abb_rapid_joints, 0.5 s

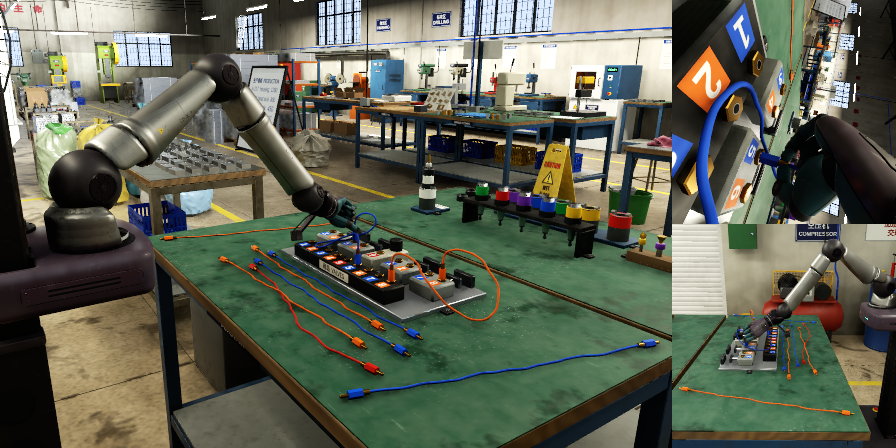R joints -19 61 -11 83 -27 -31 -40, 753 163 82, 78 -26 -57, 32 95 1, 0, tips 18 39 106, 18 56 109, 7 44 65, -10 42 58, -22 41 52. Torso joints 723. Base. Camera -91 -1014 510, 53 80 -27, 84 -55 0
MoveAbsJ [-19.4,60.9,-11.3,83.1,-26.6,-31.2,-39.6], vmax, fine, tool0;
g_MoveTo 0.0;
Set_thumb [17.8,38.5,105.9];
Set_index [18.4,55.9,108.9];
Set_middle [6.7,44.2,65.5];
Set_ring [-10.4,42.5,57.8];
Set_little [-21.9,40.8,52.4];
Set_torso [722.8];
Set_base [0.0,0.0,0.0];

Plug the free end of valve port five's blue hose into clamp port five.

MoveAbsJ [-19.8,60.5,-11.3,83.7,-26.5,-30.7,-39.6], vmax, fine, tool0;
g_MoveTo 10.1;
Set_thumb [17.7,29.1,106.5];
Set_index [17.6,65.4,107.9];
Set_middle [6.0,43.5,74.5];
Set_ring [-10.3,40.0,66.1];
Set_little [-20.9,38.8,59.4];
Set_base [-0.1,0.0,0.0];
